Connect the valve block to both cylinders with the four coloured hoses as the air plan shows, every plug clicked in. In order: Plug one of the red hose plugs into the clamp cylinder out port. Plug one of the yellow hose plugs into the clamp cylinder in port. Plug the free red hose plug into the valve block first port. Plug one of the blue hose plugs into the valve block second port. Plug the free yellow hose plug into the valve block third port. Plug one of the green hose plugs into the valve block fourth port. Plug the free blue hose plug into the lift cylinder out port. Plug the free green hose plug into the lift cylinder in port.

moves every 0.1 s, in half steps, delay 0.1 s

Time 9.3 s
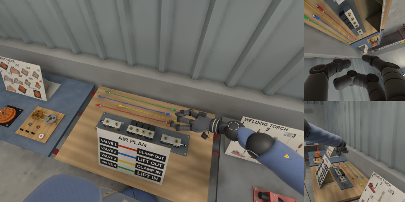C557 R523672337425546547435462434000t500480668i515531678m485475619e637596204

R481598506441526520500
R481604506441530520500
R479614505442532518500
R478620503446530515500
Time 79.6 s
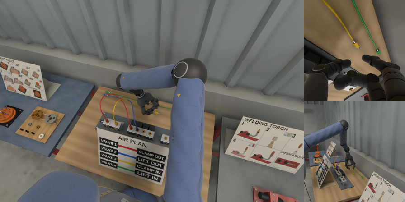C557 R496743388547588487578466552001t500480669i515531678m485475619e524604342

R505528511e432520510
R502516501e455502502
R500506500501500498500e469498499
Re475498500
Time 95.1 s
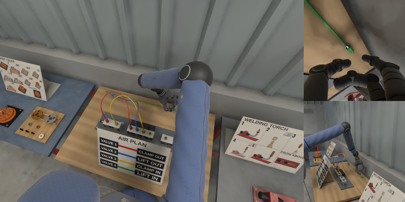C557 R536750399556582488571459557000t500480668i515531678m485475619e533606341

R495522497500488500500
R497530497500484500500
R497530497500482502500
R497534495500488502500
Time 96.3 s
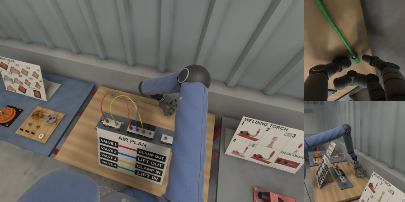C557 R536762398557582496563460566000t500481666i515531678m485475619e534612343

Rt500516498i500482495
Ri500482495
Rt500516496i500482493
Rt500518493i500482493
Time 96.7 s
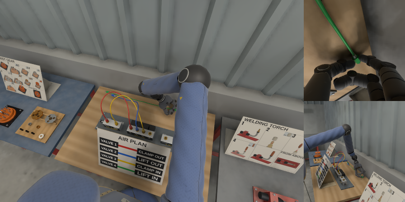C557 R536762398557582496563460566000t500491667i515521677m485475619e534612343

Rt500520489
Rt500521489
Rt500521488
Rt500520488
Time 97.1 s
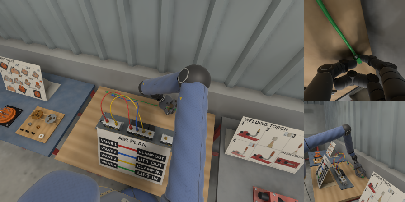C557 R536762398557582496563460566000t500497668i515525678m485475619e534612343

Rt500520488
hold
hold
hold
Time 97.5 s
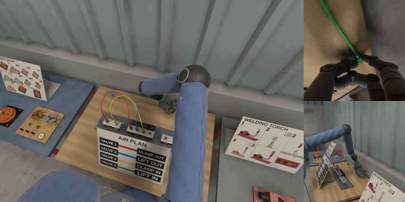C557 R536762398557582496563460566000t500500668i515528678m485475619e534612343

R495470497503500503500
R491444490504502509500
R477424471509502522500
R458422452514504534500
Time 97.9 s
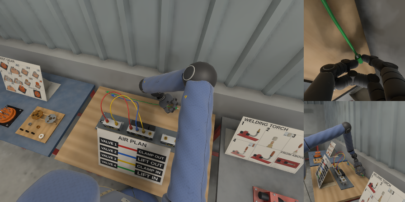C557 R534755397553585497565461565000t500500669i515528678m485476619e537607340

R452428445518506541500e618418423
R452446443517506545500e625440418
R452456443517506545500
R456464444517506545500
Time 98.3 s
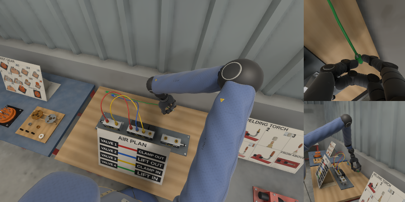C557 R524742386527596508577474559000t500500669i515528678m485476619e560590325

R459470446517504547500
R461474445517504547500
R461474446517506547500
R461476447517506547500e636554403
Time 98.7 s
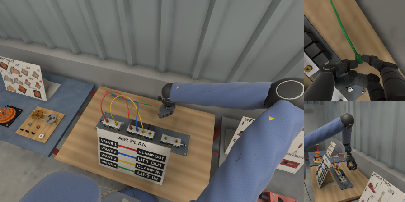C557 R516736375496598520584492554000t500500669i515528678m485476619e590590307

R461480447519504547500e629566400
R460480444519504547500
R459480440520504549500
R456482434520506551500
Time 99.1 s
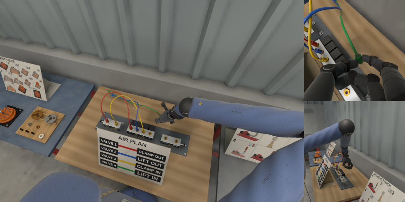C557 R507731364467588533585513551000t500500669i515528678m485476619e615601287

R448486428520506553500e603626386
R443492423520504551500e588634391
R440506426519504545500e568638412
R443520433517504537500e549626435
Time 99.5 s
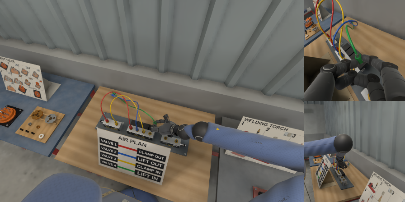C557 R496728349441567546579534551000t500500669i515528678m485476620e635624267

R463530457510502524500e526598461
R483534481e513568478
R492526494e509550484
R495514497e507536484
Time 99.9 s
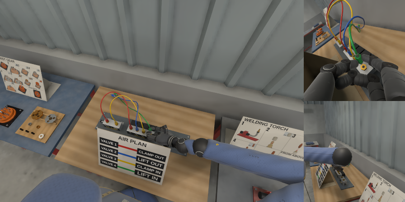C557 R490734342434556550574542552000t500500669i515528678m485476620e640643260

Re507520484
hold
hold
hold
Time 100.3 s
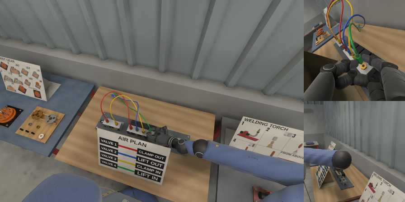C557 R490735341433555550574542552000t500500669i515528678m485476620e641647259

hold
hold
R496500499
hold
hold
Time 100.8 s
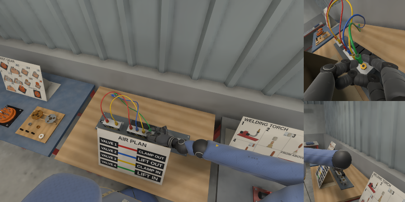C557 R490735341433555550574542552000t500500669i515528678m485476620e641647259

hold
hold
hold
hold
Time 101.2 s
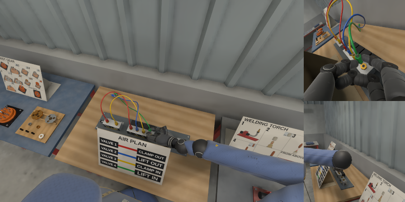C557 R490736341433555550574542552000t500500669i515528678m485476620e641647259

hold
hold
hold
R496504499502494491500
R496512499505486485500
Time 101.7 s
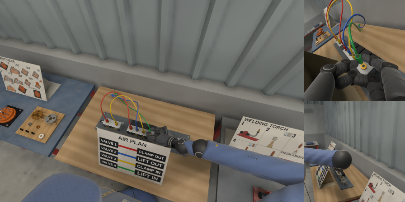C557 R490736341433555550574542553000t500500669i515528678m485476620e641647259

R494516501504484483500
R496518501503486485500
R496518499502490489500
R498516499
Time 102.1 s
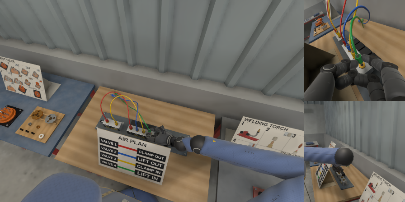C557 R489740342435561545572532561000t500500669i515528678m485476620e639644265

R498512499
R500510498
R501510498
R505508495
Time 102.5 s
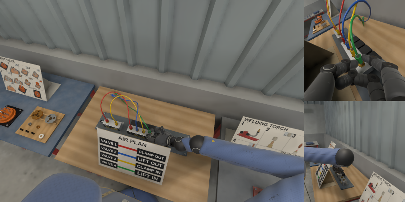C557 R489743342435562544572531562000t500500669i515528678m485476620e638646266

R505506497
hold
hold
hold
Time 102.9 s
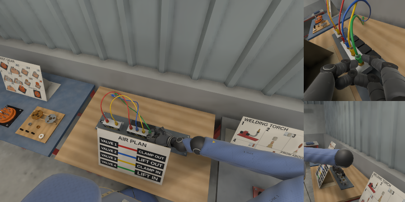C557 R490743341435562544572531563000t500500669i515528678m485476620e639647264

hold
hold
R498508499e499498502
R498514500e497502505
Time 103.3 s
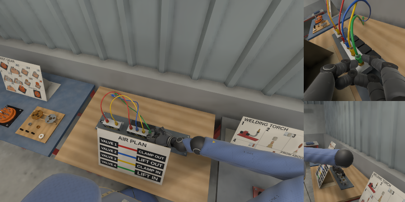C557 R490743341435562544572531563000t500500669i515528678m485476620e639647264

R498514500e500508500
R500516500
R498518499
R498520499
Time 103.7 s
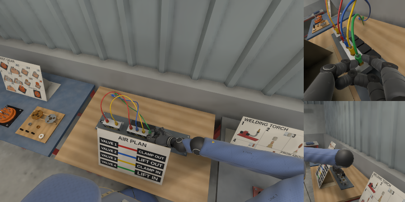C557 R490745342435561545572531563000t500499669i515527678m485476620e639647265

R498520499
R496514499
Rt500505495
hold
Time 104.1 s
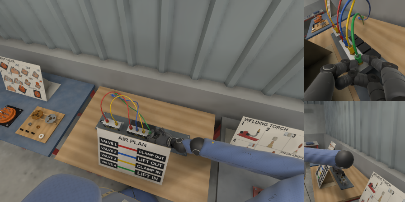C557 R490746342435561545572530563000t500499669i515527677m485476620e639648265

Rt500506495
Rt500511493
Rt500515491
R493504497t500518490
R495498497
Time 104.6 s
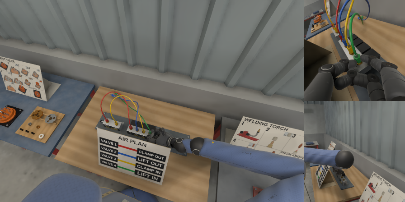C557 R490747342435561545572530563000t500496669i515524677m485475619e639649265

R496496499
R496494499
hold
hold
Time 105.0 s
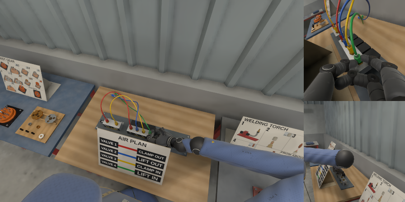C557 R490746342435562544572531562000t500498670i515525677m485475619e638648266

R496494499
hold
R496494499
hold
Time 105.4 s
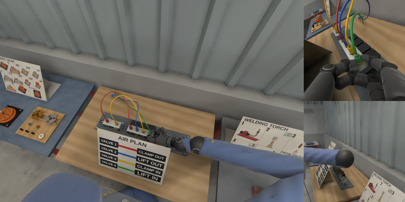C557 R490746342435562544572531562000t500498670i515526677m485475620e638647266

hold
Rt500481506i500507500
Rt500487502i500511500
Rt500489501i500512500
Rt500489500
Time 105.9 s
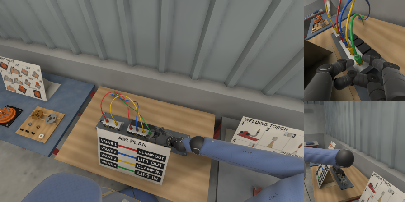C557 R490745342435562544572531562000t500487672i515532677m485475619e638647266

Rt500489499i500499500
Rt500492499i500495500
Rt500498498i500494501
Rt500502497
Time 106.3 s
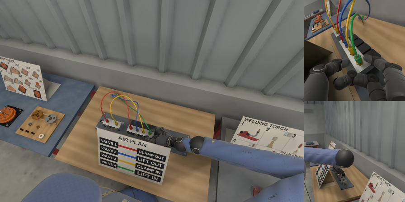C557 R490745342435562544572531562005t500477671i515534678m485475619e638647266

Ri500498500
Rt500502499
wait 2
R513476493
R526450490496502501500
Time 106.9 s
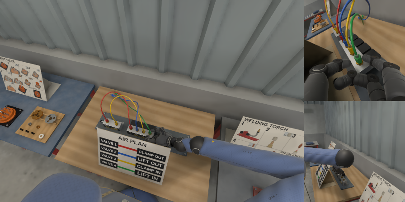C557 R490745342435562544572531562000t500480669i515531678m485475619e638647266

R525412494481510508500e522464435
R511384502463518519500e511446452
R495374514450524524500e496424482
R481378523444526525500e485420506
